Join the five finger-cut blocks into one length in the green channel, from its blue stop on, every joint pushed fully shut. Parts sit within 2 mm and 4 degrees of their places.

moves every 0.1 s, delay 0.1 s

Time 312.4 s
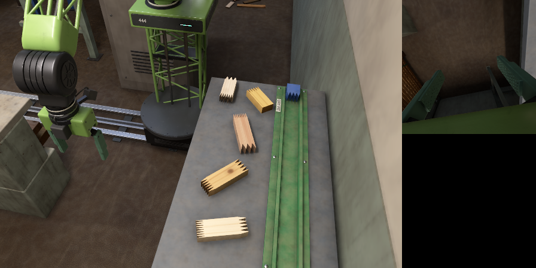C548 R429656367500600500598500478104e441529463

hold
B500501504
B500504515
B500508530
B500513544
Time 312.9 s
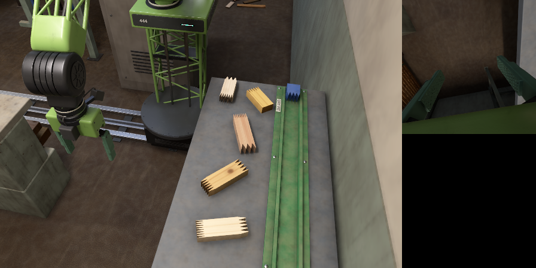C548 R441656366500600500598500483104e450529462

B501516556
B502518564
B502519569
B503520571
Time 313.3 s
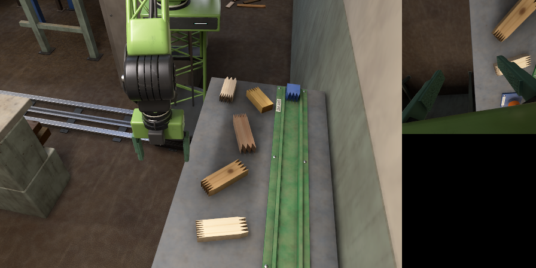C548 R496656364500600500600500502104e486529460

B505519570
B505518564
B505515556
B505512546
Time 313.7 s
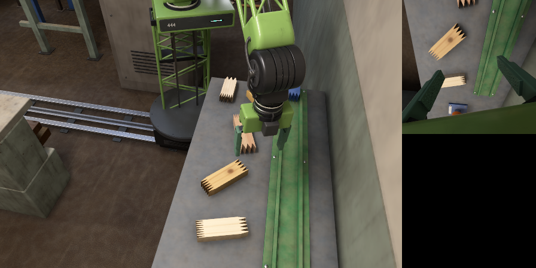C548 R552656372500600500598500521104e524529464

B503508533
B502504518
hold
hold
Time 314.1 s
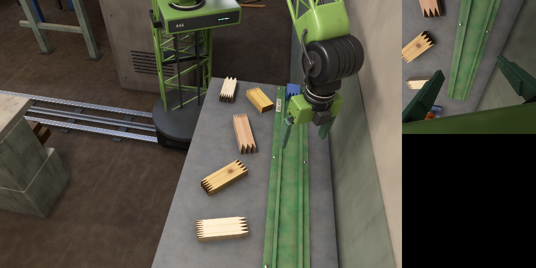C548 R570656377500600500596500528104e535529467

hold
hold
hold
R496503500500495500466
R491507500500489500500
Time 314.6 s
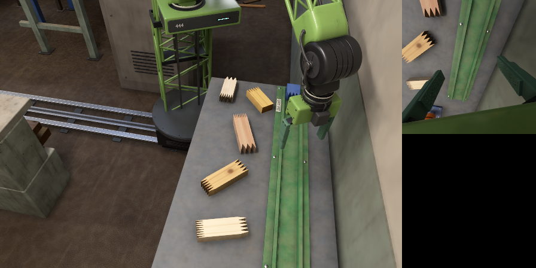C548 R569656377500600500596500529104e535529467

R485512500500482500500
R480515501500476500500
R475518501500470500500
R471521501500466500500
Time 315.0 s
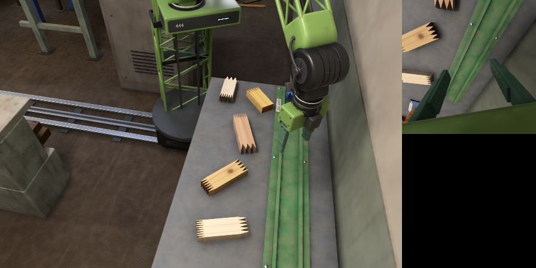C548 R562662377500600500582500557070e531530464

R470523500500464500500
R470523501500464500500
R471522501500464500500
R471522501500465500500
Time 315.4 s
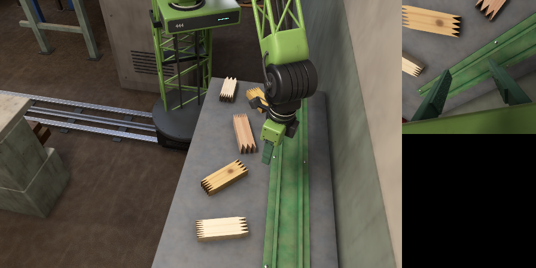C548 R549672377500600500541500591070e524533460

R471523501500465500500
R470523501500464501500
R470522500500463501500
R473521501500466500500
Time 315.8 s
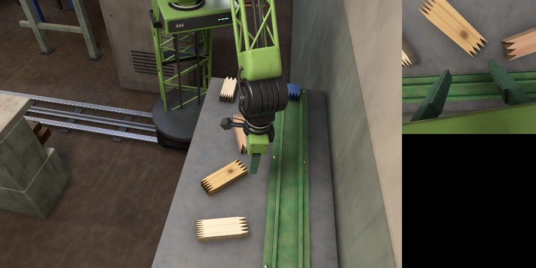C548 R536682377500600500487500599070e517537455

R476518501500471500500
R481514501500477500500
R487510500500484500500
R492506500500491500500
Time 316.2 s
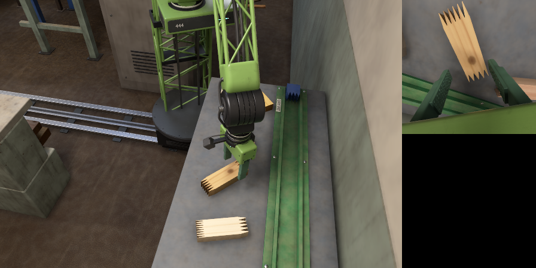C548 R526689377500600500449500586070e512540452

hold
hold
R500500500500500500500
R500505501
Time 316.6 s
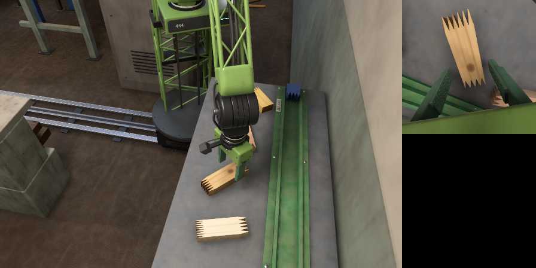C548 R525690377500600500444500583070e512540452

R499511501
R499513500
R500512500
R500511500
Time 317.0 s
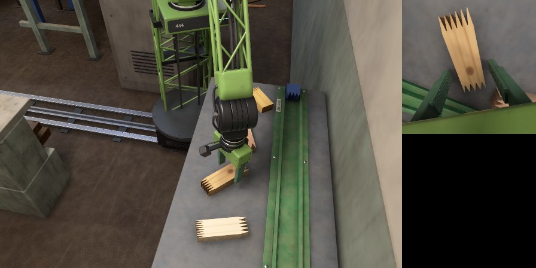C548 R525695378500600500444500583070e512543450

R500510500
R500506500
hold
hold
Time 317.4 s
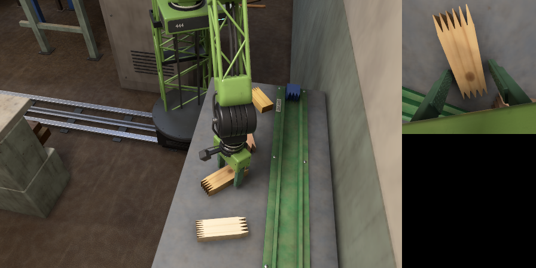C548 R525698378500600500444500583070e512545449

R500500500500499500463
hold
hold
hold
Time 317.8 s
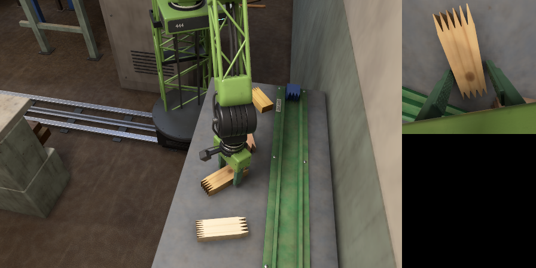C548 R525698378500600500444500583049e512545449

hold
hold
hold
hold
R500492500
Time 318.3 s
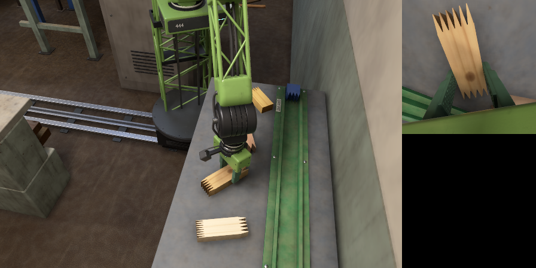C548 R525698378500600500444500583047e512545449

R500483500
R501473502
R506468507500498500500
R519475520500493500500
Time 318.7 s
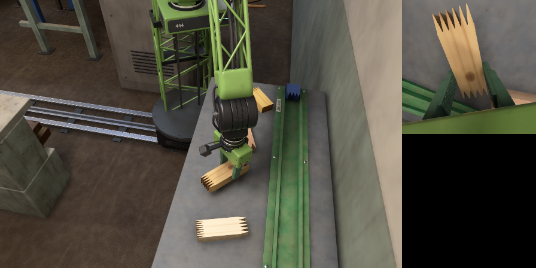C548 R525690378500600500443500582047e512538454

R533486534500488500500
R541496542500486500500
R542498546500485500500
R543499546500485500500
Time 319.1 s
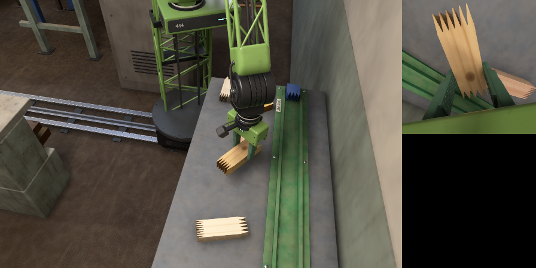C548 R540684394500600499429501571047e523528463

R543500546501485500500
R543500546501484500500
R543500546501484500500
R543500546500485500500
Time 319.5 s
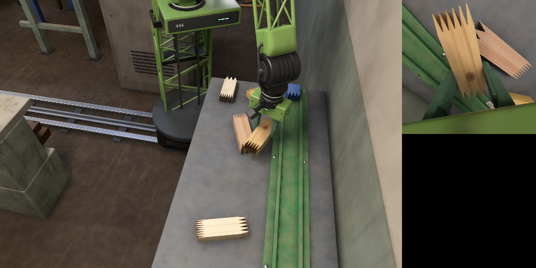C548 R558684415500600500414500552047e537523473

R543500545500485500500
R541499545501485500500
R539501542501486500500
R531507534500489500500
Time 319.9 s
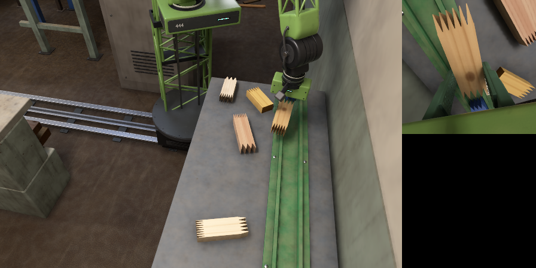C548 R577684435500600500405500531047e551519484

R522513526500492500500
R512517515501495499500
R505516507
R501509502500500500500
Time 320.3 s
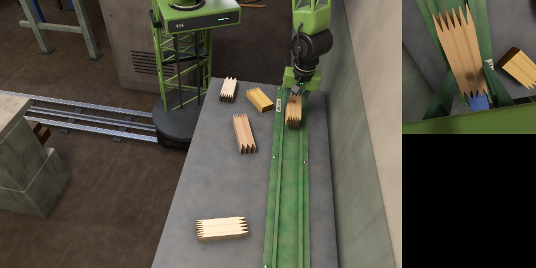C548 R585690445500600500402500520047e558523485

hold
R500500500
hold
hold
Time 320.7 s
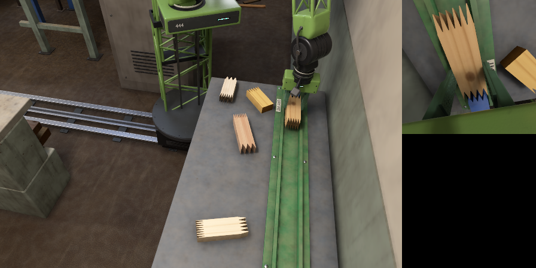C548 R585692445500600500402500521047e559523484

hold
R501501502
R502503506
R503506507
R502509507
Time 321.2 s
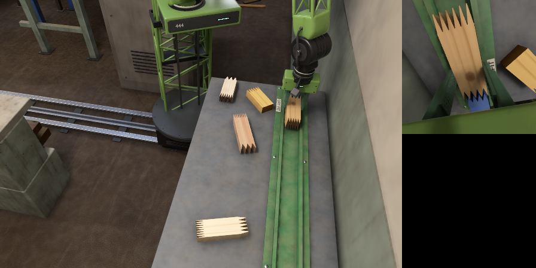C548 R586693447500600500402500521047e560524485

R502509508
R502506509
R502503511
R502501511
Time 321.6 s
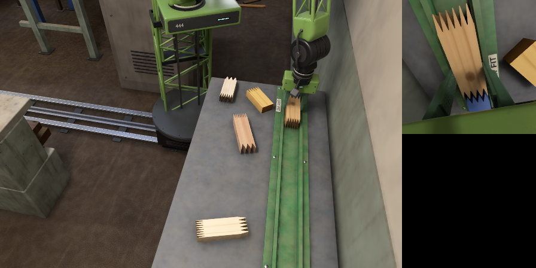C548 R587696450500600500402500521047e563525485

R502500509
R502500507
hold
hold
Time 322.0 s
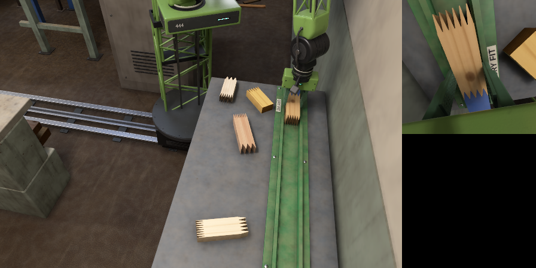C548 R587696454500600500402500521047e564525486

R500500500
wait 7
R500500500500500500523
hold
hold
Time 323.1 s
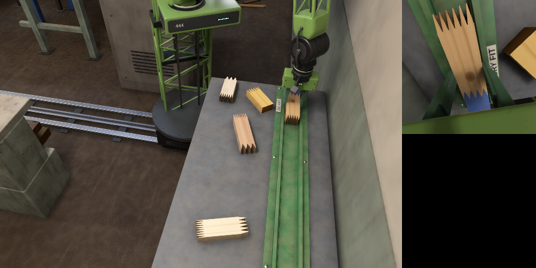C548 R587696454500600500402500521051e564525486

hold
hold
R500496500
R500489501
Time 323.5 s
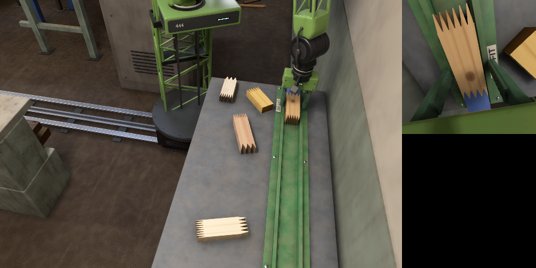C548 R587696454500600500402500521070e563524487

R497479503
R493471504
R479475508
R462487514
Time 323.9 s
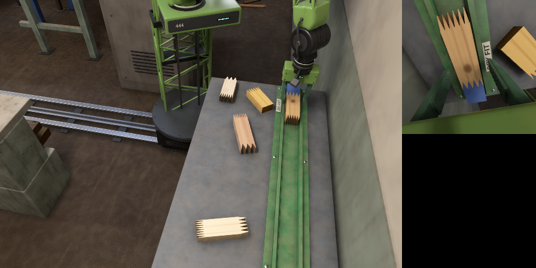C548 R585686455500600500402500521070e557516492

R451496519500501500500
R447498521
R447500521
R447500521501501500500
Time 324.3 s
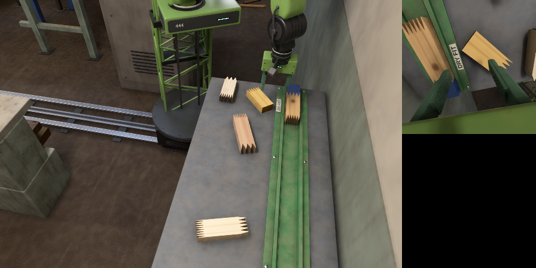C548 R563684463500600499402500522070e545510491

R447500521
R448501520
R455506518500501501500
R463511515
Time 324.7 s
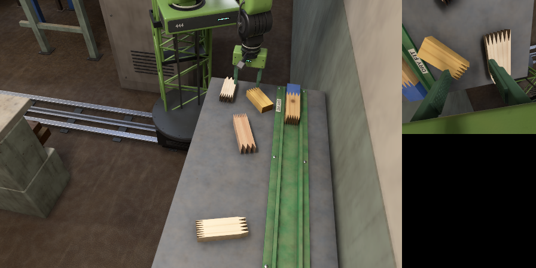C548 R540685472500600500403500523070e532508487

R473513510
R482512506
R491508504
hold
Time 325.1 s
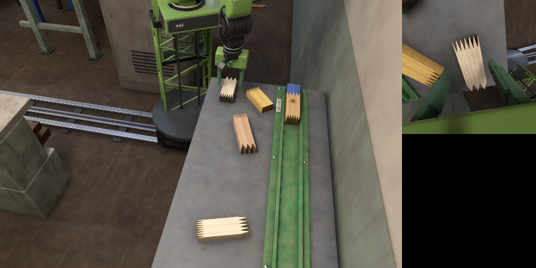C548 R529690476500600500403500523070e527512481

R500500500500500500500
hold
hold
R500501500
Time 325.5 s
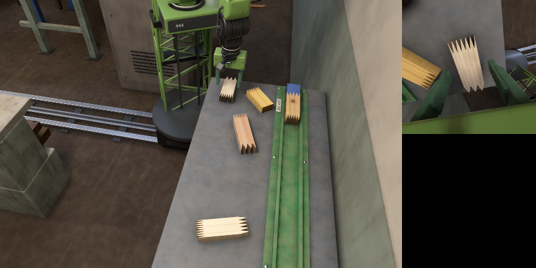C548 R529690476500600500403500523070e527512481

R500506501
R501511501
R501513500
R501511500
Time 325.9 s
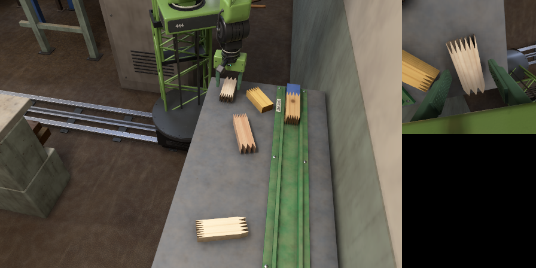C548 R529694476500600500403500523070e529515477

R500510500
R500510500
R500507500500501500500
hold
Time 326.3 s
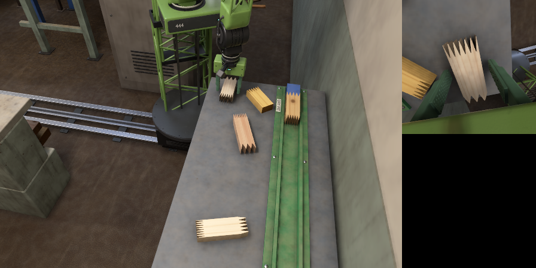C548 R529698476500600500403500524070e530519474

hold
R500500500500500500463
hold
hold
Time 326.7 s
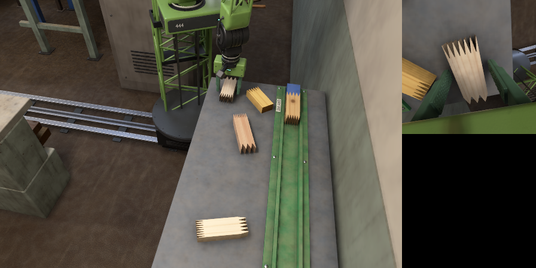C548 R529698476500600500403500524060e530519474

hold
hold
hold
hold
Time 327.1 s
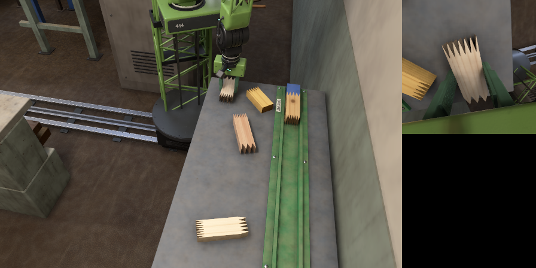C548 R529698476500600500403500524047e530519474

hold
R500492500
R500483499
R502473498500502500500
R504469495500505500500
